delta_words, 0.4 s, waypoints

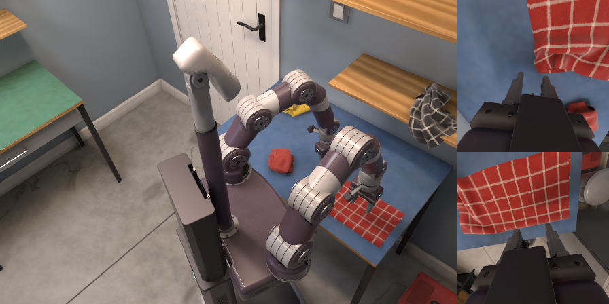R 363 1183 727, 2 100 1, 70 0 -72, 50. L 299 1255 990, 11 99 4, -87 11 -48, 39. Base. Camera 2066, -7 76 65, 100 9 0

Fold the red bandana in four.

L left 25 up 13 near 10 cw 17 tipleft 3 open 6 B500500500
